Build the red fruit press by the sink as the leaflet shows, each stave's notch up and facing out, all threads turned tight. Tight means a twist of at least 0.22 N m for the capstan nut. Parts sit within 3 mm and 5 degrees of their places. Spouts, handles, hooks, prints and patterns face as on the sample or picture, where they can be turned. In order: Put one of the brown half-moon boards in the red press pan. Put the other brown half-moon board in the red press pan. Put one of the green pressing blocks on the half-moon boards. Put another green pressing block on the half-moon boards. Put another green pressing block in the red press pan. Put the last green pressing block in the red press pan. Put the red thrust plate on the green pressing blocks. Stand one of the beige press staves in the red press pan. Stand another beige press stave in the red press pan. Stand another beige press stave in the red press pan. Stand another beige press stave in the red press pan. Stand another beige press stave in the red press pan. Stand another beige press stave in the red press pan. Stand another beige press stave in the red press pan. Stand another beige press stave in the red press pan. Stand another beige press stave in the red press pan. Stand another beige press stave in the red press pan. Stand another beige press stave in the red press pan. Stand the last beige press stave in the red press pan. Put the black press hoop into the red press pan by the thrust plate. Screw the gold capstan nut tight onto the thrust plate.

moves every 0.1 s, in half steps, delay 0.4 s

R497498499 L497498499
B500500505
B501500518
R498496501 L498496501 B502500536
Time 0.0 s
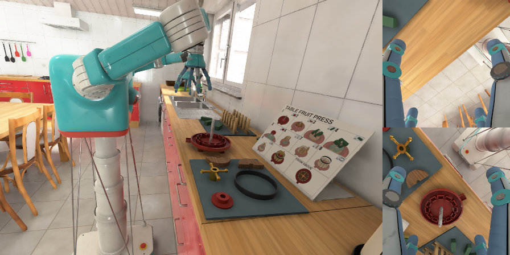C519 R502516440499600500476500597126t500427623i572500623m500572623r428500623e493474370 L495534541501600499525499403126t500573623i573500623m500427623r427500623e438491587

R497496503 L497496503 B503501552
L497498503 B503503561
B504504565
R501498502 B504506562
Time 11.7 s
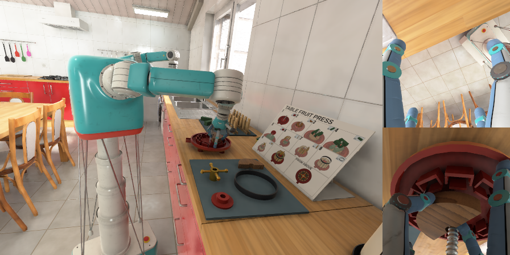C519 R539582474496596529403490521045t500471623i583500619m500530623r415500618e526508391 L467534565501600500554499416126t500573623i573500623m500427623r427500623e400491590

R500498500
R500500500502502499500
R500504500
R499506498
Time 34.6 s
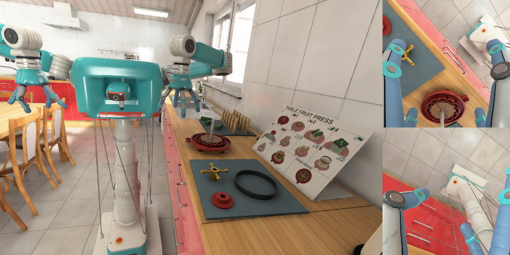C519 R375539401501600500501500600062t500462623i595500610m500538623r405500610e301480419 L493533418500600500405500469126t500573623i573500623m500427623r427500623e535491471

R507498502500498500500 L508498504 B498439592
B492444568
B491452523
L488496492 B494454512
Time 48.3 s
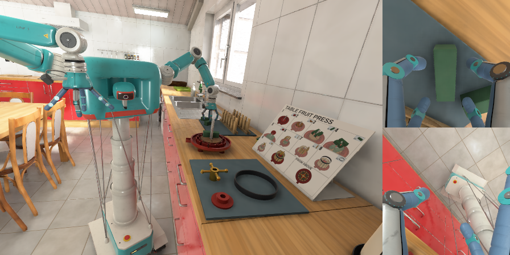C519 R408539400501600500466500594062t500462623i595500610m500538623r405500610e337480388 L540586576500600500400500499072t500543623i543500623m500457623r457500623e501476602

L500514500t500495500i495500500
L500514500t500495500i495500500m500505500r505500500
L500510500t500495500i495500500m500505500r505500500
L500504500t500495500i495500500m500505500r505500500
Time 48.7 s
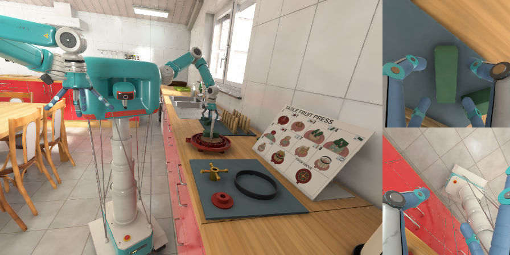C519 R408539400501600500466500594062t500462623i595500610m500538623r405500610e337480388 L540587576500600500400500499070t500542623i542500623m500458623r458500623e502476602

Lt500495500i495500500m500505500r504500500
L498500501t500495500i495500500m500505500r504500500
Lt500495500i495500500m500505500r504500500
Lt500495500i495500500m500505500r504500500
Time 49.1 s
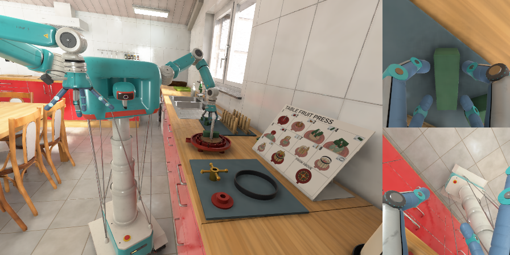C519 R408539400501600500466500594062t500462623i595500610m500538623r405500610e337480387 L540590576500600500400500499058t500536623i536500623m500464623r464500623e504478601

Lt500495500i495500500m500505500r504500500
Lt500499500i499500500m500505500r504500500
Lt500501500m500501500r504500500
Lt500493498i490500497m500509497r508500498
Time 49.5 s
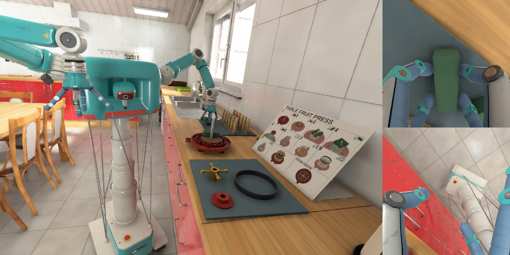C519 R408539400501600500466500594062t500462623i595500610m500538623r405500610e337480387 L540590576500600500400500499047t500530623i531500623m500469623r468500623e504478601

Lt500486495i480500493m500518493r517500494
L500494500t500481492i474500488m500525488r524500489
L499476492501502502500
L499456479501506502500i476500489m500523489r522500490
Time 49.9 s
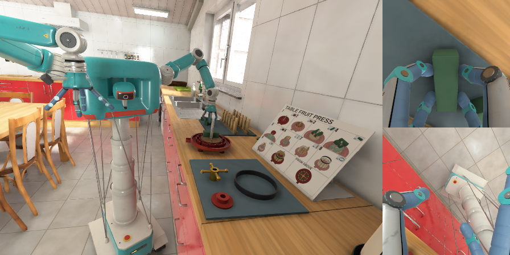C519 R408539400501600500466500594062t500462623i595500610m500538623r405500610e337480387 L540590576500600500400500499044t500529623i530500623m500472624r471500623e504478601

L495446446503512501500i477500490
L493444413503516501500e501504502
L494446391501520502500
L495444382501524502500
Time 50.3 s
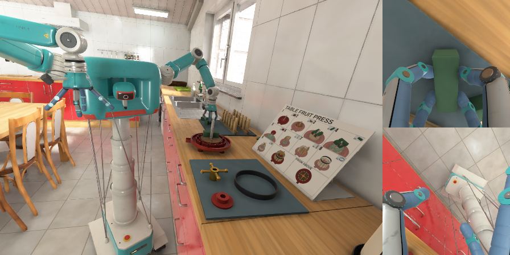C519 R408539400501600500466500594062t500462623i595500610m500538623r405500610e337480387 L540587574499600500400499500039t500526623i527500622m500474622r473500622e503478601

L493444383503526501500
L490444382503526501500
L490446382501526504500
L493446383501526504500
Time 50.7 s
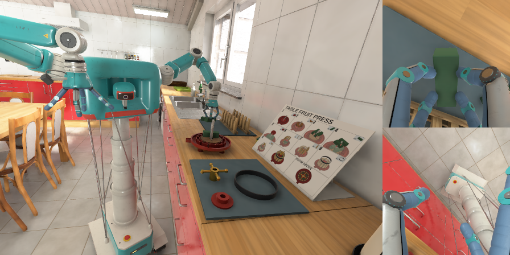C519 R408539400501600500466500594062t500462623i595500610m500538623r405500610e337480387 L539576555499600502401499513038t500526623i526500622m500474622r473500622e503478601

L493444383503526501500
L492444381503528501500
L491444384503528501500
L491446384503526501500e552526393
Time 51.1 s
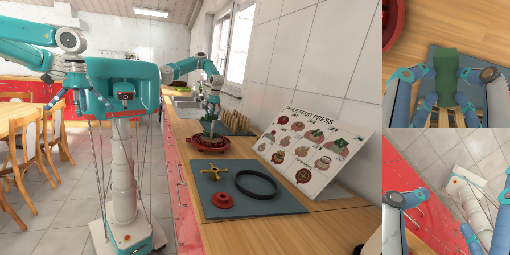C519 R408539400501600500466500594062t500462623i595500610m500538623r405500610e337480387 L537564530498600504405497532038t500526623i526500622m500474622r473500622e514484594

L491444384503524501500
L491444384502524499500
L491448388502522499500
L491454395502520499500
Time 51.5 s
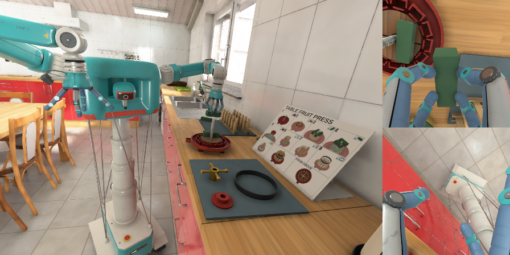C519 R408539400501600500466500594062t500462623i595500610m500538623r405500610e337480388 L535552505498600507414495551038t500526623i526500622m500474622r473500622e528493577

L493482417502514499500i477501490m501522490r521501491
L494516444502510499500i477501490m501522490r521501491
L497544474500506500500i477501490m501522490r521501491
L499558492i477501490m501522490r521501491
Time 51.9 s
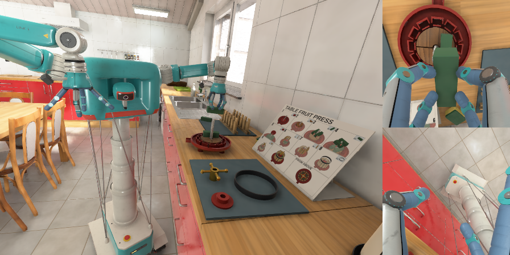C519 R408539400501600500466500594062t500462623i595500610m500538623r405500610e337480388 L533541481499600509424494564038t500526623i526500622m500474622r473500622e536496551

L500564500i477502490m501522490r521502491
L499566503i477502490m501522490r521502491
L499566503i477502490m501522490r521502491
L499566503i477502490m501522490r521502491
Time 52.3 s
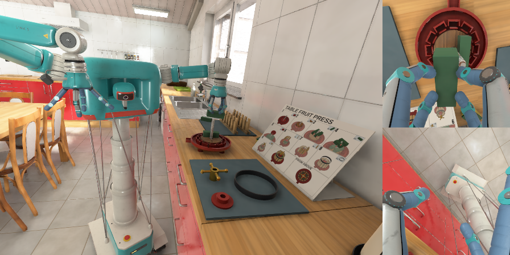C519 R408539400501600500466500594062t500462623i595500610m500538623r405500610e337480388 L532546470500599510428493569038t500526623i526500622m500474622r473500622e536498537

L499564503i477502490m501522490r521502491e501526497
L499562503i477502490m501522490r521502491e500520496
L499554503i477502490m501522490r521502491e500520500
L499542503i477502490m501522490r521502491
